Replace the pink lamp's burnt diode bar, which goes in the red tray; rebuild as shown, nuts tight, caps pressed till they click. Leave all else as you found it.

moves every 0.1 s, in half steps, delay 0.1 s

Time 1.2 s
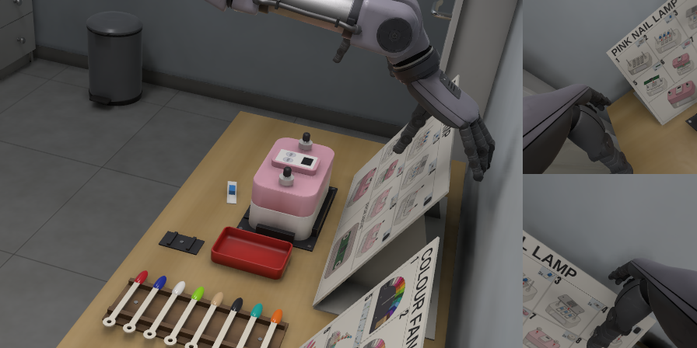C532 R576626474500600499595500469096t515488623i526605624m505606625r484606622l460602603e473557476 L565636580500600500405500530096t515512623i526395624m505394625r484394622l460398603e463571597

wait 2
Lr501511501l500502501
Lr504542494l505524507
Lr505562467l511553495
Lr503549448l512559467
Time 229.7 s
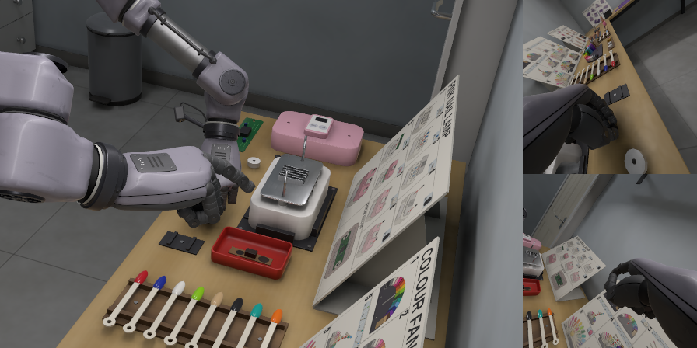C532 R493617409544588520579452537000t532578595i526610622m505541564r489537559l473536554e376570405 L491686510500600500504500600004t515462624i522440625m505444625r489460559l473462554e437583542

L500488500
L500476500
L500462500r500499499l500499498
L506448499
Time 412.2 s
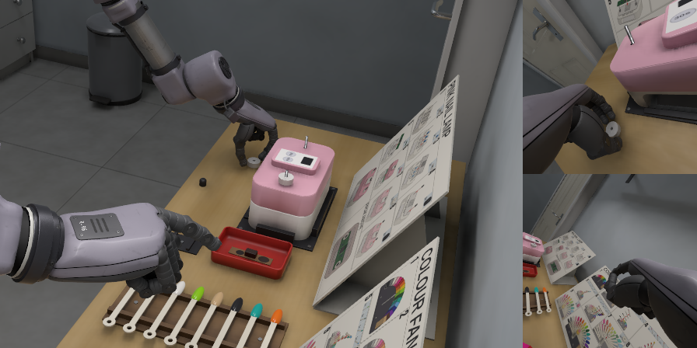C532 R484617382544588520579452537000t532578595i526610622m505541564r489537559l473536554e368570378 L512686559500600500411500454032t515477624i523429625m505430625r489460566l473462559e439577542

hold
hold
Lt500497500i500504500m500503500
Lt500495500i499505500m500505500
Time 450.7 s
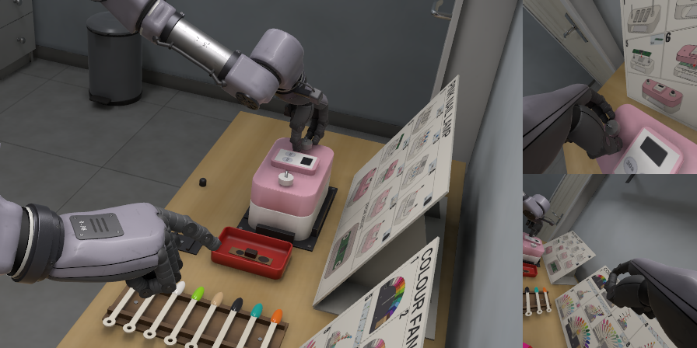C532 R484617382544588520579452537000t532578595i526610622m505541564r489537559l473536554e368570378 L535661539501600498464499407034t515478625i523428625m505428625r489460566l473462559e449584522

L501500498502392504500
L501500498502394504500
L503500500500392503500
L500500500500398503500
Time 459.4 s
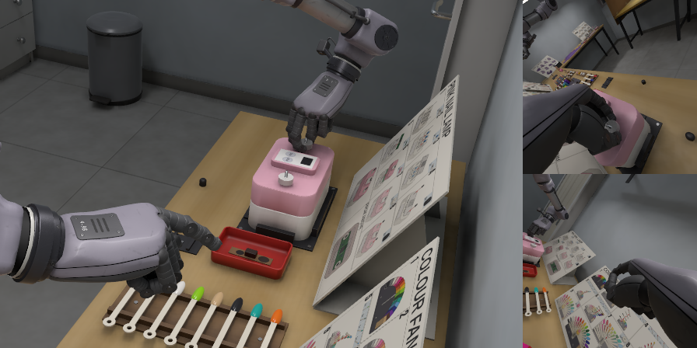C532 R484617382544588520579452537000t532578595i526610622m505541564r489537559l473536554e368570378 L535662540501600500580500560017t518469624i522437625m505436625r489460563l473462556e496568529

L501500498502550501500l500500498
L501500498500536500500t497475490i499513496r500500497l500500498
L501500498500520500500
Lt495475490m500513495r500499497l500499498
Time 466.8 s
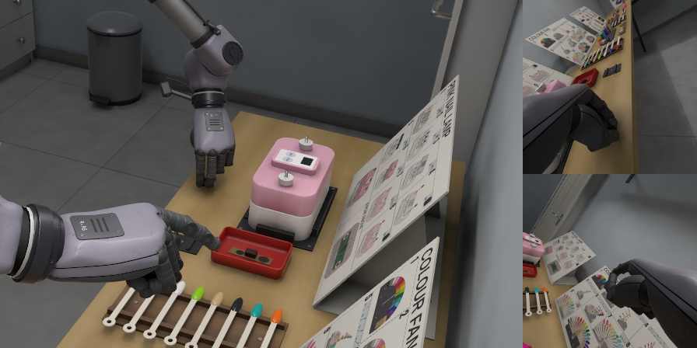C532 R484617382544588520579452537000t532578595i526610622m505541564r489537559l473536554e368570378 L487686539500600500478500598006t515465624i521445625m505443625r489460562l473462556e441572552

Lr500500497l500500498
Lr500499497l500500498
L500492500
L501478498r500499498l500499498
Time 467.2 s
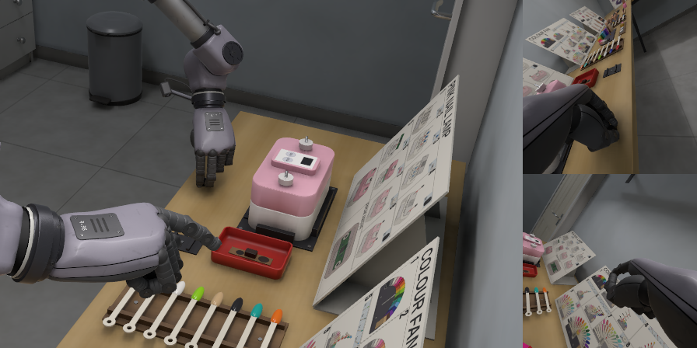C532 R484617382544588520579452537000t532578595i526610622m505541564r489537559l473536554e368570378 L487686539500600500478500598006t515465624i521445626m505443625r488459559l473462554e440571552

L510460493500498500500
L526442481500496500500
L540430467500492500500r500499499l500499499
L554424455500488500500
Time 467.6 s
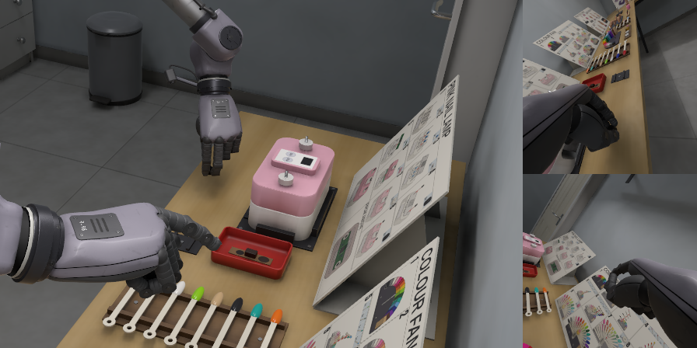C532 R484617382544588520579452537000t532578595i526610622m505541564r489537559l473536554e368569378 L492674535500600500475500597006t515465624i521445626m505443625r488458557l473461552e435566559

L560428447498488499500t501491497i500505498m500505498r500499499l500499499
L565426443498486499500t501489497i500506498m500506498
L567430444500486500500
L568432443500486500500m500506497
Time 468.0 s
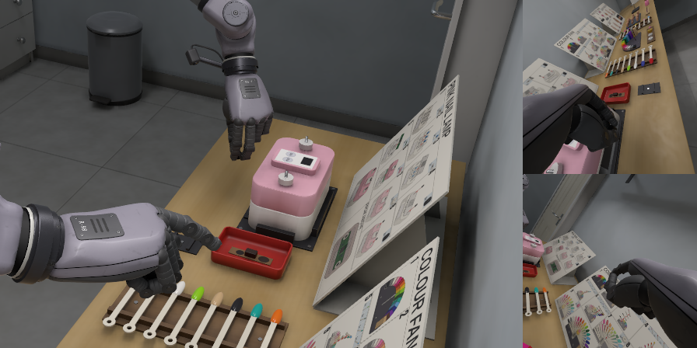C532 R484617382544588520579452537000t532578595i526610622m505541564r489537559l473536554e368570378 L508656522500600500465500594005t515465624i521445625m505443626r488457556l472460551e435564560

L569436441498486499500t501491497i500505498m500505497
L565442443498486499500t501493498i500504499m500504498
L558452450500488500500
L545472461500492500500
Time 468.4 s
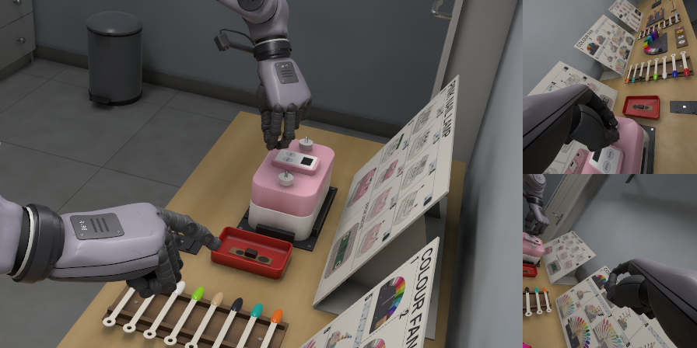C532 R484617382544588520579452537000t532578595i526610622m505541564r489537559l473536554e368570378 L521645510500600500456500590006t515465624i521445626m505443625r488457556l472460551e438570555

L530494475500494500500
L515516486
L506522495
L501516498
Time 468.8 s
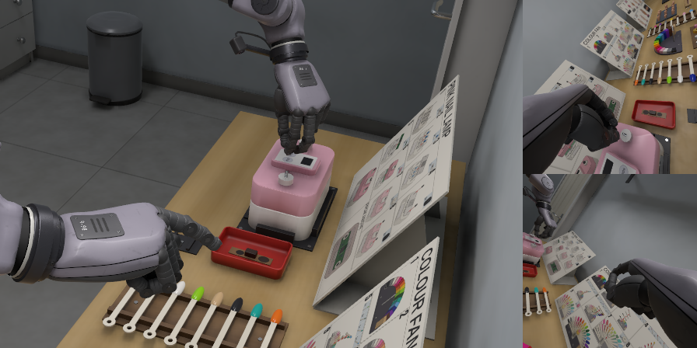C532 R484617382544588520579452537000t532578595i526610622m505541564r489537559l473536554e368570378 L524647507500600500454500589006t515465624i521445626m505443625r488457556l472460551e441574548

L500508500
hold
L500502500
hold
hold
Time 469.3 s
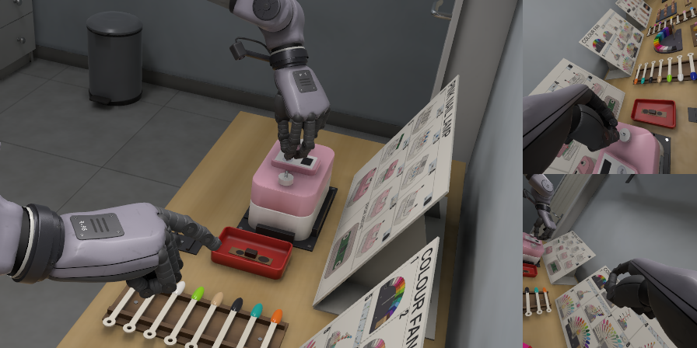C532 R484617382544588520579452537000t532578595i526610622m505541564r489537559l473536554e368570378 L524648507500600500454500589006t515465624i521445626m505443625r488457556l472460551e441574547

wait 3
L498504499
L496508495
L497512493t500492497i500504498
L500516497
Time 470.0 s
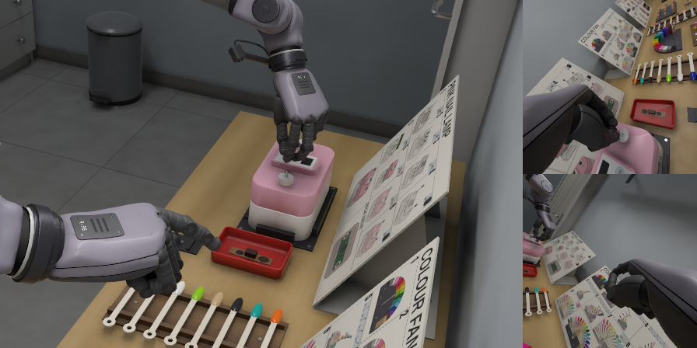C532 R484617382544588520579452537000t532578595i526610622m505541564r489537559l473536554e368570378 L524650507500600500454500589006t515465624i521445626m505443625r488457556l472460551e440575546

L500520500
L500520500
L500516500
L500512500
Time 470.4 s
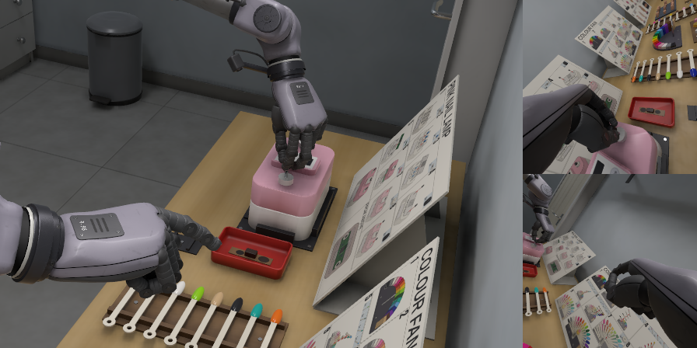C532 R484617382544588520579452537000t532578595i526610622m505541564r489537559l473536554e368570378 L524654507500600500454500589006t515465624i521445625m505443625r488457556l472460551e441576544

L500510500
L500508500
L500508500
L500506500
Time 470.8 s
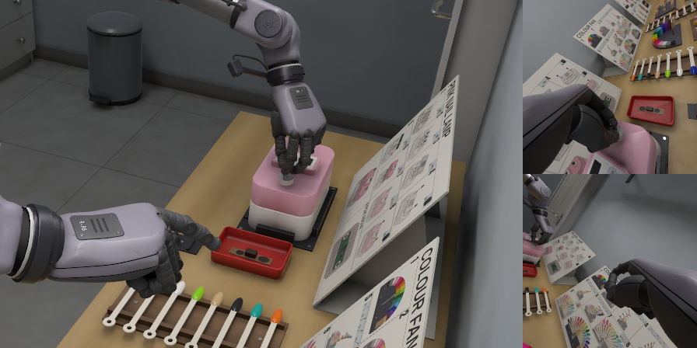C532 R484617382544588520579452537000t532578595i526610622m505541564r489537559l473536554e368570378 L524656507500600500454500589006t515465624i521445625m505443625r488457556l472460551e442577543

L500504500
hold
hold
hold
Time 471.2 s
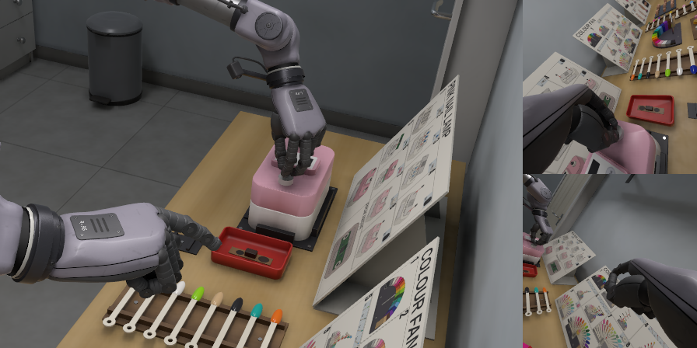C532 R484617382544588520579452537000t532578595i526610622m505541564r489537559l473536554e368570378 L524656507500600500454500589006t515465624i521445625m505443625r488457556l472460551e442577542

Lt500496499i500502499m500502499
Lt500499500i500501500m500501500
Lt500501500i500499500m500499500
hold
Lt500501500i500499500m500499500
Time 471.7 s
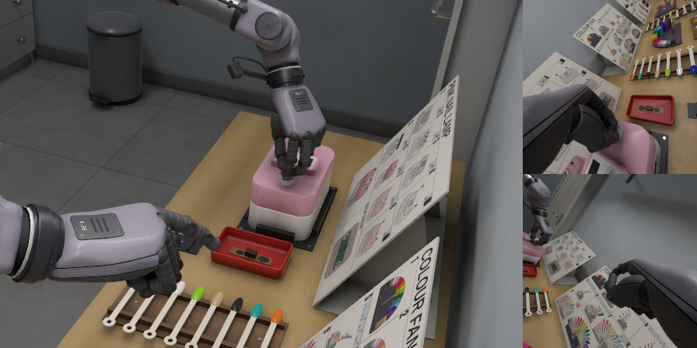C532 R484617382544588520579452537000t532578595i526610622m505541564r489537559l473536554e368570378 L524656507500600500454500589009t515467624i521444625m505442626r488457556l472460551e442577542

Lt500501500i500498500m500499500
Lt500505500i501494500m500494500
Li501493500r500502504l500501504
Lt500503500r500501505l501502505
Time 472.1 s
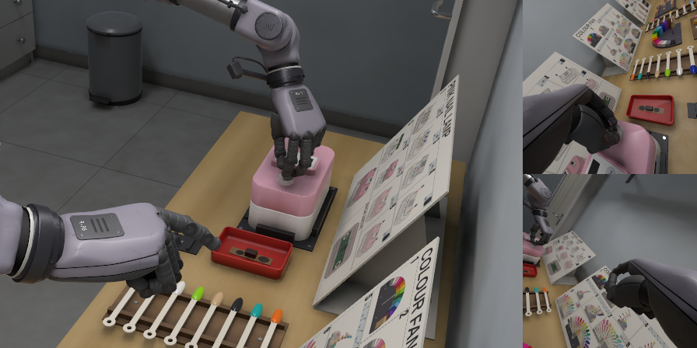C532 R484617382544588520579452537000t532578595i526610622m505541564r489537559l473536554e368570378 L524656507500600500454500589018t514471624i522438625m505437625r488458557l472460552e442577542

Lt501500500r500501505l501502506
L500496500r500501505l500501504
L502490501r500501505l500500503
L500484503
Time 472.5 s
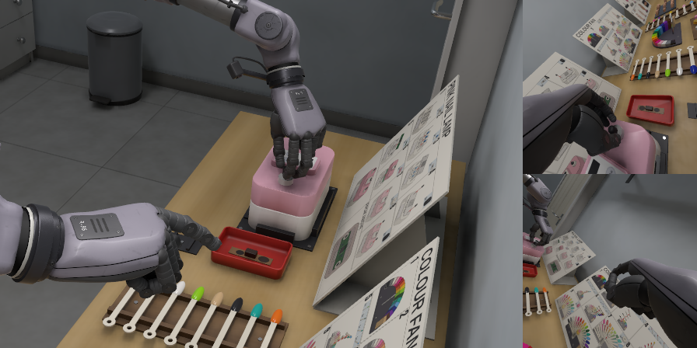C532 R484617382544588520579452537000t532578595i526610622m505541564r489537559l473536554e368570378 L524655507500600500454500589020t515471624i522436625m505435625r489460564l473462559e442577543

L499484502
L499488502
hold
hold
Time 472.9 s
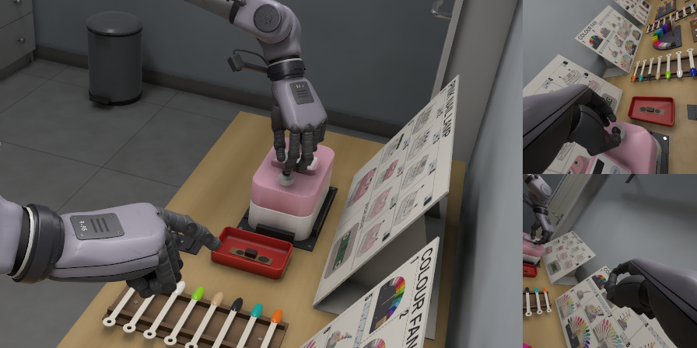C532 R484617382544588520579452537000t532578595i526610622m505541564r489537559l473536554e368570378 L524653507500600500454500589020t515471624i522436625m505435625r489459566l473462559e441576545

hold
Lt500497500i500503500m500504500
Lt500496500i500505500m500505500
Lt500496500i500505500m500506500
Lt500496500i500505500m500506500
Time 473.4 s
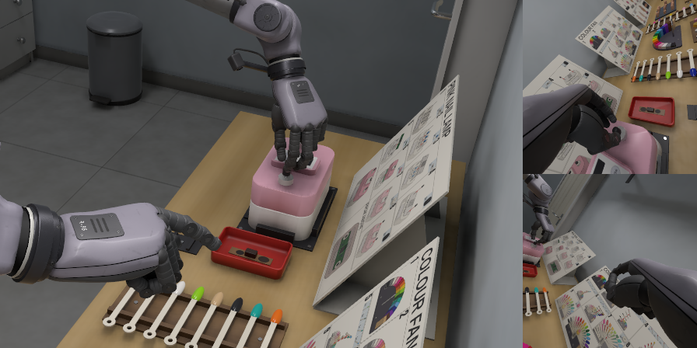C532 R484617382544588520579452537000t532578595i526610622m505541564r489537559l473536554e368570378 L524653507500600500454500589012t515467624i522440625m505440626r489459566l473462559e441576545

Lt500496500i500505500m500506500
Lt500496500i499505500m500506500
Lt500496500i499506500m500505500
Lt500496500
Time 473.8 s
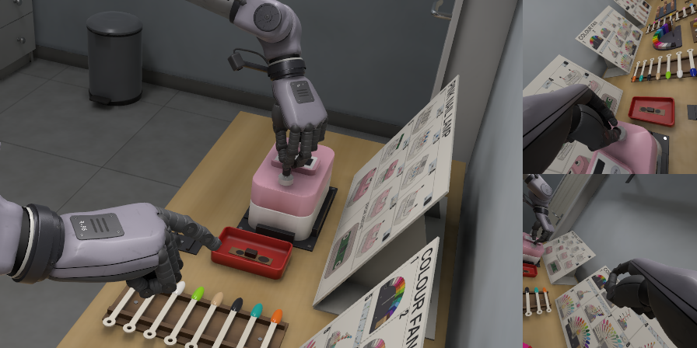C532 R484617382544588520579452537000t532578595i526610622m505541564r489537559l473536554e368570378 L524653507500600500454500589001t515463624i521446626m505448626r489459566l473462559e441576545

L500504500t500496500
L500510500t500496500
L500514500t500497499i500503499m500502499
L497518500t501489496i499507497m500505498r500500498l500500498
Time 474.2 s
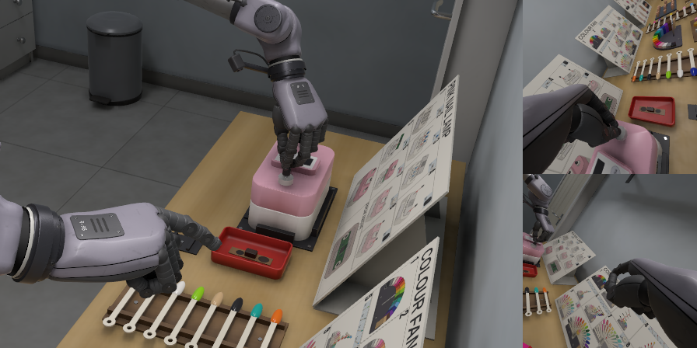C532 R484617382544588520579452537000t532578595i526610622m505541564r489537559l473536554e368569378 L524654507500600500454500589000t515460625i521448626m505451625r489459566l473462559e442576544

L494518501t502479491i499512495m500508496r500500497
Lt503472487i499515493m500510494r500500497l500500497
L494514501i499516493m500510494r500500497
Lr500500497l500500498
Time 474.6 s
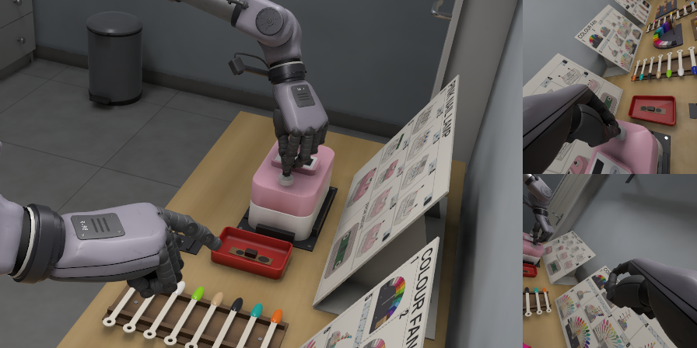C532 R484617382544588520579452537000t532578595i526610622m505541564r489537559l473536554e368569378 L524655507500600500454501589000t515458624i521449625m505455623r489459563l473462557e442577543

Lt503475488m500509495r500500497l500500498
Lt503478489i499514494m500507496r500500499
Lt501491496i500504498m500497500r500500502l500500501
Lt500506500i501490501m500486502r500500505l500500504
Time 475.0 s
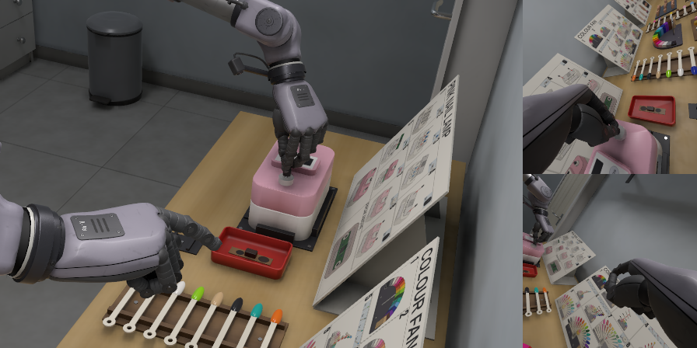C532 R484617382544588520579452537000t532578595i526610622m505541564r489537559l473536554e368570378 L524655507500600500454500589000t515457623i521449626m505455623r489459560l473462555e442577543

Lt500512501i501486501m500483503r500500506l500500505
Lt500514502i501488500m500484504
Lt499514502i501492499m500484506
Lt500504500i500499499m500482507
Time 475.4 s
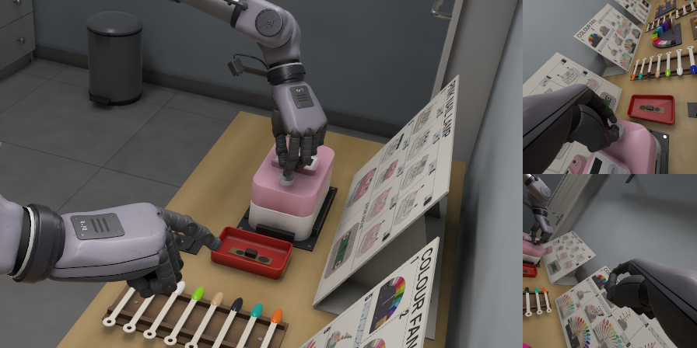C532 R484617382544588520579452537000t532578595i526610622m505541564r489537559l473536554e368570378 L524655507500600500454500589011t515469624i522436626m505449619r489460566l473462560e442577543

Lt500499500i500502500m500481508
L498508496m500479509
L496512495m500484506
Lm500503499
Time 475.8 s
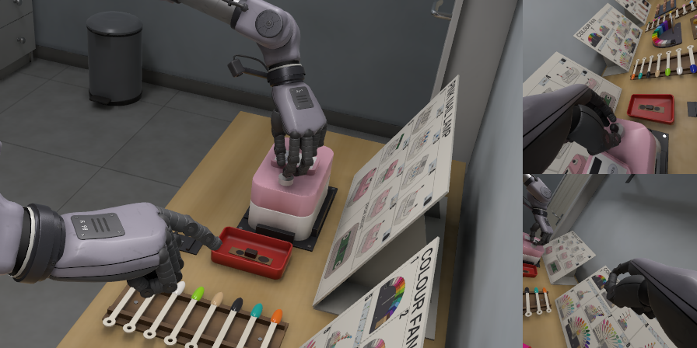C532 R484617382544588520579452537000t532578595i526610622m505541564r489537559l473536554e368570378 L524657507500600500454500589022t515470625i522437626m505428628r489459566l473462560e442577543

Lm500509498
Lm500508498
hold
hold
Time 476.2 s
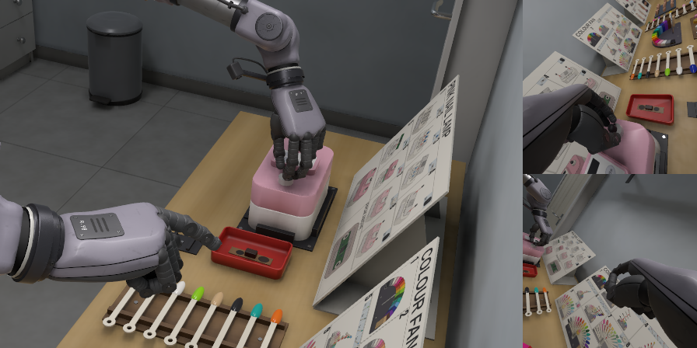C532 R484617382544588520579452537000t532578595i526610622m505541564r489537559l473536554e368570378 L524657507500600500454500589018t515470625i522437626m505437626r489459566l473462560e442577542

Lt500497500i500504500m500504500
Lt500495500i499506500m500506500
Lt500495500i499506500m500506500
Lt500495500i499507500
Li500501499m500500499
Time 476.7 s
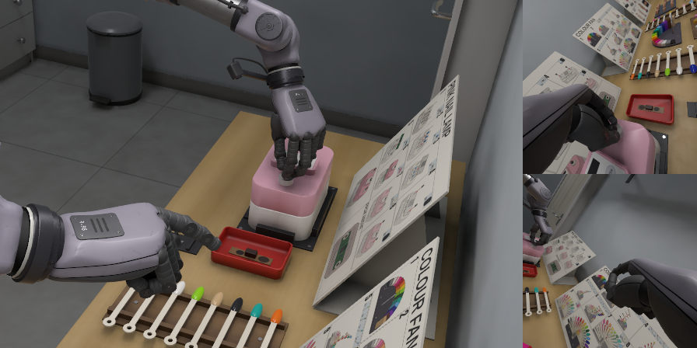C532 R484617382544588520579452537000t532578595i526610622m505541564r489537559l473536554e368570378 L524657507500600500454500589008t515465625i521442626m505442626r489459566l473462560e442577542

Lt500493498i500505498m500505498r500500499l500500499
Lt501487495i499507497m500508497r500500497l500500497
Lt501486494i499508497m500509496
Lt502486495i499509497m500509496r500500497l500500498
L502496501r500500497l500500498
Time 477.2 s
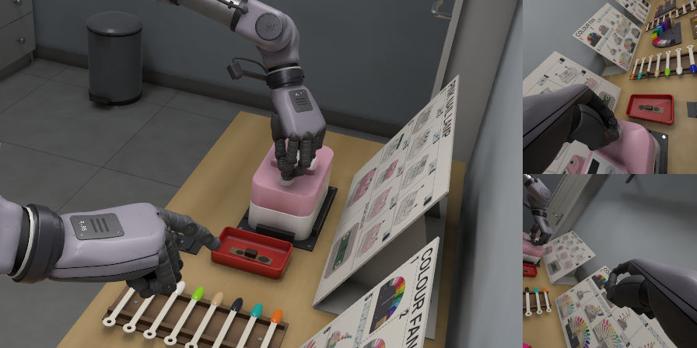C532 R484617382544588520579452537000t532578595i526610622m505541564r489537559l473536554e368570378 L524657507500600500454500589005t515464624i521444625m505442626r489459563l473462557e442577542

Lr500500497l500500498
Lt501485495r500500497l500500498
L500498500t501486495r500499497l500500498
Lt502484494m500509496l500499498
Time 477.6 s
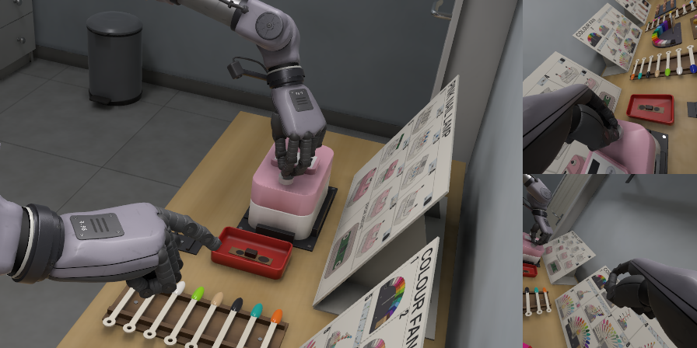C532 R484617382544588520579452537000t532578595i526610622m505541564r489537559l473536554e368570378 L524657507500600500454500589005t515464624i521444625m505443626r489459560l473462555e442577543

Lt502482494i499509497m500510496r500499497l500499498
Lt501491497i500505498m500505498r500500499l500500499
Lt500501500i500500499m500500499r500501501l500501501
Li500499500m500499500
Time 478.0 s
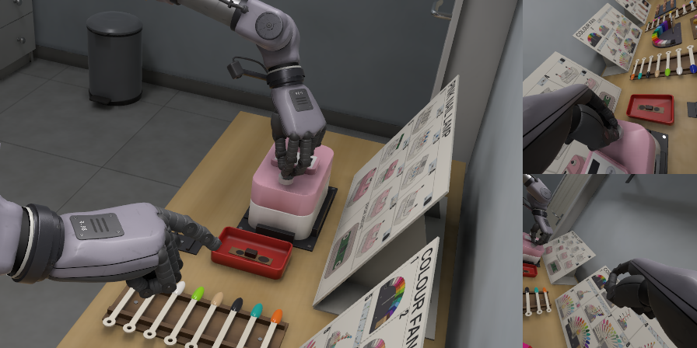C532 R484617382544588520579452537000t532578595i526610622m505541564r489537559l473536554e368570378 L524656507500600500454500589008t515465624i521443625m505442626r488459558l473462553e442577543

hold
Lt500501500i500499500m500499500
hold
Lt500505500i500495500m500495500r500500501l500500501
Lt500508500i501490500m500492500r500500504l500500503
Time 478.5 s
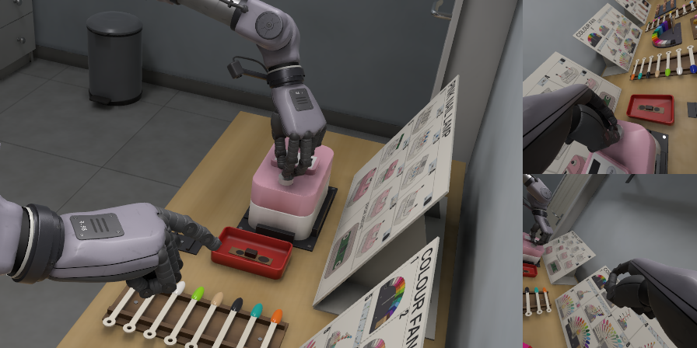C532 R484617382544588520579452537000t532578595i526610622m505541564r489537559l473536554e368570378 L524656507500600500454500589012t515467624i522441625m505439626r488459559l473462554e442577543

Lm500493499r500501505l500500504
Lt500503500i500495500r500501505l500500504
Lt500501500i500499500r500500503
Lr500500502
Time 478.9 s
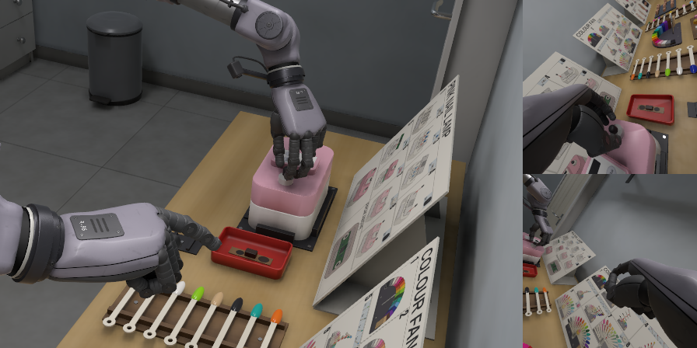C532 R484617382544588520579452537000t532578595i526610622m505541564r489537559l473536554e368570378 L524656507500600500454500589026t515474624i522432626m505432625r489460565l473462559e442577543

L500496500
L500486500
L500484500
hold
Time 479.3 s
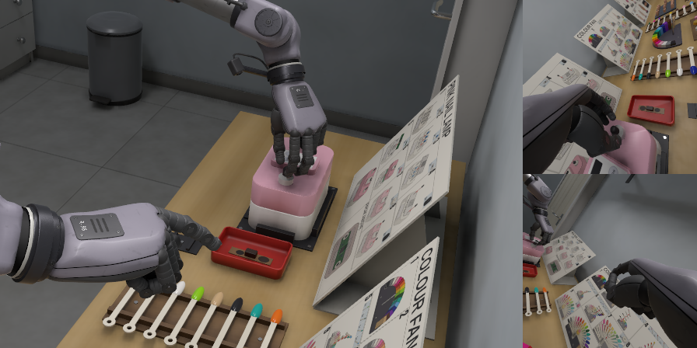C532 R484617382544588520579452537000t532578595i526610622m505541564r489537559l473536554e368570378 L524654507500600500454500589026t515474624i522432626m505432625r489460566l473462559e441576544

hold
hold
L500490500
L500480503500498500500
L500470514500492500500
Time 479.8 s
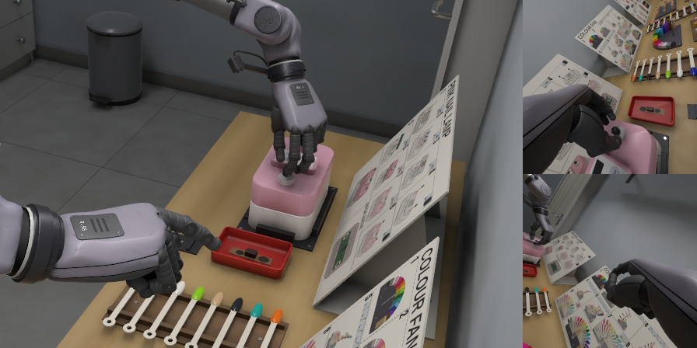C532 R484617382544588520579452537000t532578595i526610622m505541564r489537559l473536554e368570378 L524652507500600500454500589026t515474624i522432626m505432625r489460566l473462559e441576545

L499470529500486500500
L500482552500474500500
L502498570500464500500
L501510589500456500500
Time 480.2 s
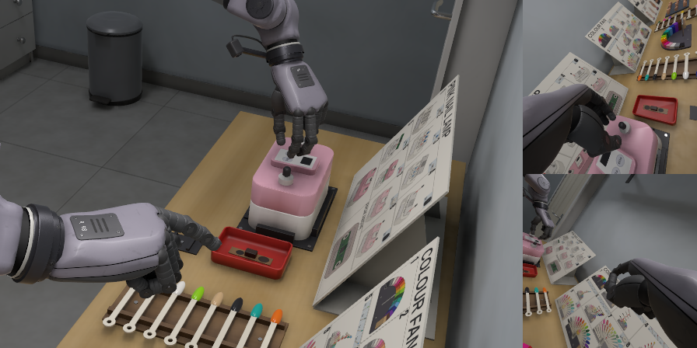C532 R484617382544588520579452537000t532578595i526610622m505541564r489537559l473536554e368569378 L524648518500600500438500579026t515474624i522432626m505432625r489460566l473462559e438569555

L501514599500450500500
L500514603501448498500
L500514603501448498500
L499518602501448498500
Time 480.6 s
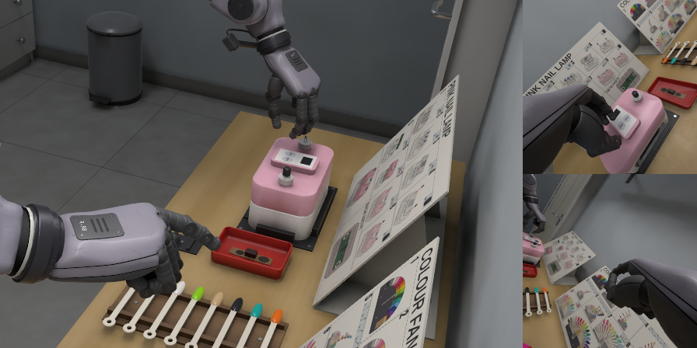C532 R484617382544588520579452537000t532578595i526610622m505541564r489537559l473536554e368569378 L524650537500600500416500554026t515474624i522432626m505432625r489460566l473462559e436560565

L501524596501450498500
L500540579501458498500
L501556564501468498500
L501572554502472501500
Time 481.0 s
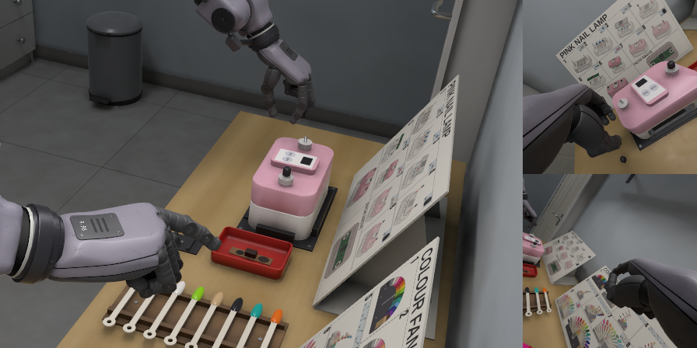C532 R484617382544588520579452537000t532578595i526610622m505541564r489537559l473536554e368570378 L524659557500600499402500521026t515474624i522432626m505432625r489460566l473462559e436562563

L502582553502472501500
L501582540501478498500
L500572524501486498500
L499554512
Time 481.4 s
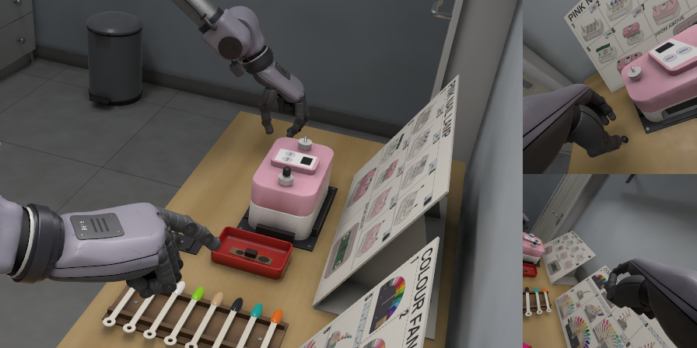C532 R484617382544588520579452537000t532578595i526610622m505541564r489537559l473536554e368570378 L524673565500600499400501507026t515474624i522432626m505432625r489460566l473462559e443571553

L501532506502498501500
L500518503
L500512500
hold
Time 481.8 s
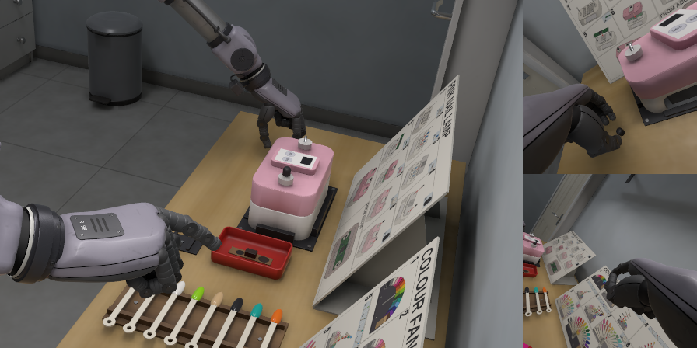C532 R484617382544588520579452537000t532578595i526610622m505541564r489537559l473536554e368570378 L525680566500600499400500505026t515474624i522432626m505432625r489460566l473462559e448573550

L500504500
hold
L500500500
hold
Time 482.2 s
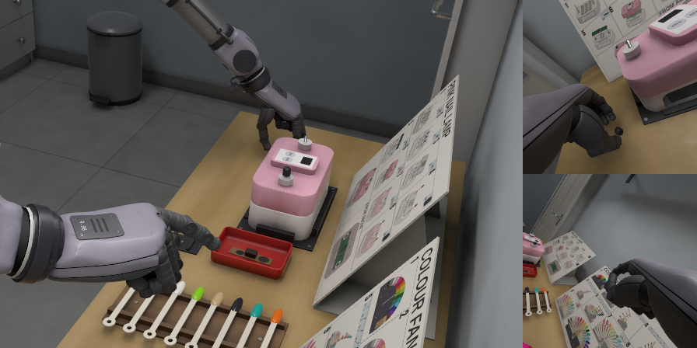C532 R484617382544588520579452537000t532578595i526610622m505541564r489537559l473536554e368570378 L524680566500600500400500505026t515474624i522432626m505432625r489460566l473462559e448573550

hold
hold
L500512500
L501524498
L501528498
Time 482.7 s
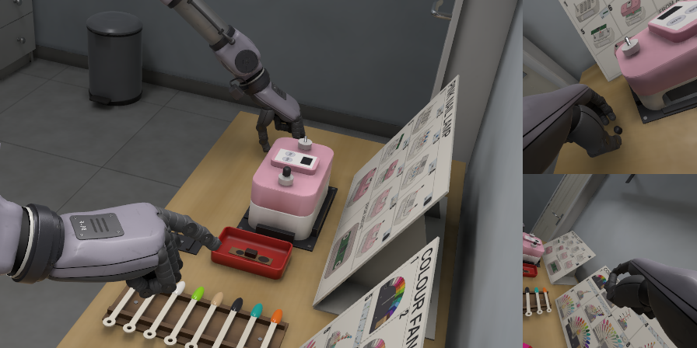C532 R484617382544588520579452537000t532578595i526610622m505541564r489537559l473536554e368570378 L524683566500600499400500505026t515474624i522432626m505432625r489460566l473462559e451574549

L500524500
L500514500
hold
hold
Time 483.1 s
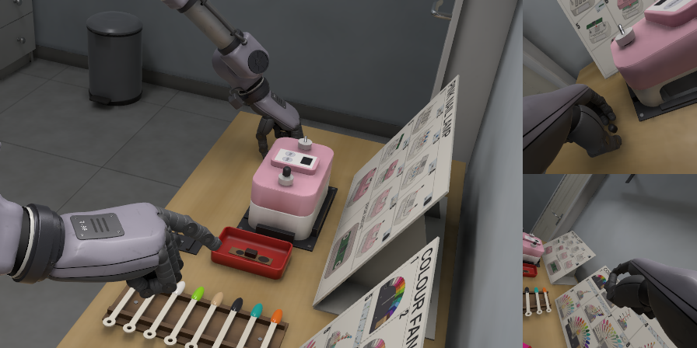C532 R484617382544588520579452537000t532578595i526610622m505541564r489537559l473536554e368570378 L524686566500600500400500505026t515474624i522432626m505432625r489460566l473462559e455575547

hold
Lt500498500i500502500m500501500
Lt500495500i499506500m500504500
Lt500495500m500504500
Lt500495500i499506500m500504500
Lt500496500i499506500m500504500
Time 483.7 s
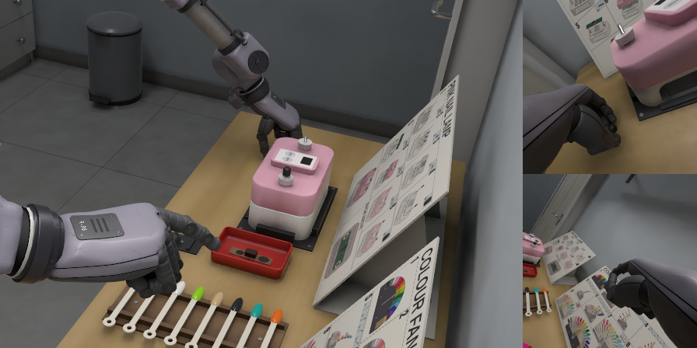C532 R484617382544588520579452537000t532578595i526610622m505541564r489537559l473536554e368570378 L525686566500600500400500505016t515469624i522439626m505436625r489460566l473462559e455575547

Lt500496500i499506500m500504500
Lt500496500i499506499m500505500
Lt500495500i499507499m500505500
Lt500500499i500502500m500502500
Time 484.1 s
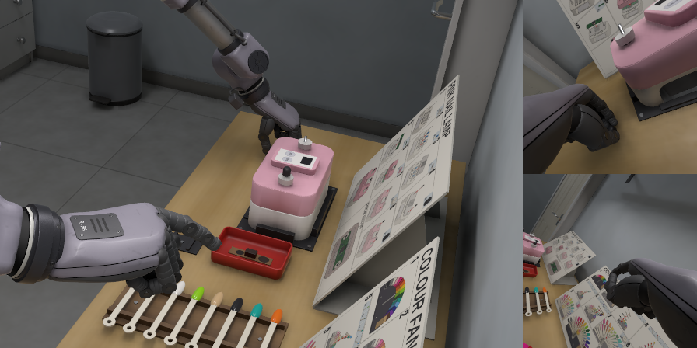C532 R484617382544588520579452537000t532578595i526610622m505541564r489537559l473536554e368570378 L525686566500600500400500505008t515466625i521445626m505441625r489460566l473462559e455575547

Lt501495498i500502499m500501499
Lt501490497i500503498m500502498r500499498l500500498
Lt501487496i500505498m500504498r500500497
Lm500505498r500500497l500500497
